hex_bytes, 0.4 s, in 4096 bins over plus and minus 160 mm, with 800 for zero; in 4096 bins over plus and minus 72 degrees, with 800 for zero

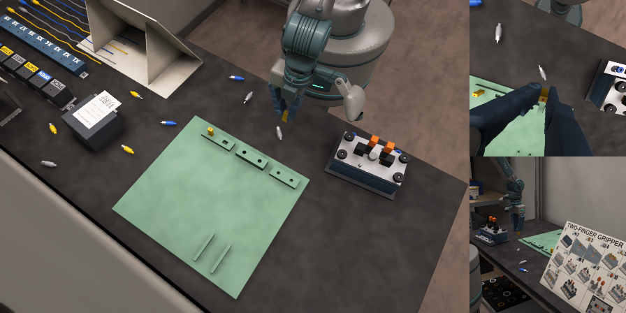R 133 684 508, -1 100 -1, 86 0 -51, 13. Base. Camera 810, -1 87 49, 100 1 0

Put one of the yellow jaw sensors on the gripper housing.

AB7C6076B7F38067DAEAA800800800
